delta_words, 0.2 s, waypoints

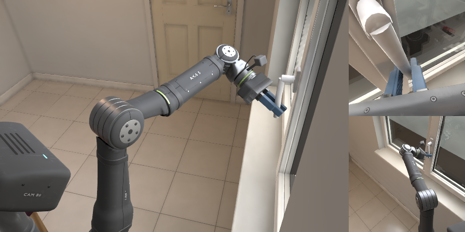R 275 528 681, 66 45 -60, -61 -16 -78, 17. Camera 1854, -4 62 79, 100 6 0

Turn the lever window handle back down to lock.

R right 8 away 23 tipaway 7 ccw 1 tipright 2 close 17
